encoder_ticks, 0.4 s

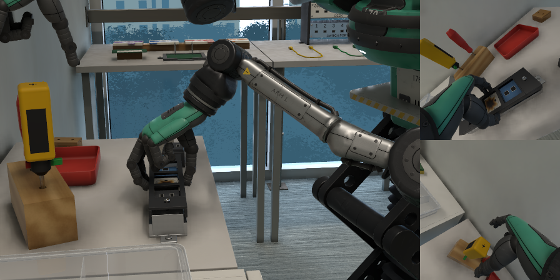R joints 83 8 -53 65 38 -85 36, 662 -9 258, 0 0 -100, 99 11 0, 96, tips 15 -12 123, 23 106 124, 7 107 126, -10 40 67, -21 39 60. L joints 36 13 -52 107 8 -86 42, 467 -42 48, -1 0 -100, -97 24 0, 51, tips 15 -14 124, 24 -80 125, 6 -80 125, -10 -42 56, -22 -42 51. Torso joints 259. Base. Camera 690 822 394, -31 -90 -30, -94 33 -1
2998,2137,1443,2786,2483,1082,2457,96,15,-12,123,23,106,124,7,107,126,-10,40,67,-21,39,60,2462,2190,1455,3261,2141,1066,2526,51,15,-14,124,24,-80,125,6,-80,125,-10,-42,56,-22,-42,51,259,0,0,2048

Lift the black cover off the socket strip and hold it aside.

2998,2138,1443,2787,2483,1081,2458,96,15,-12,123,24,106,124,7,107,126,-10,40,67,-21,39,60,2469,2189,1464,3280,2149,1041,2522,36,16,-34,121,22,-69,124,7,-68,122,-11,-42,56,-21,-41,51,259,0,0,2048
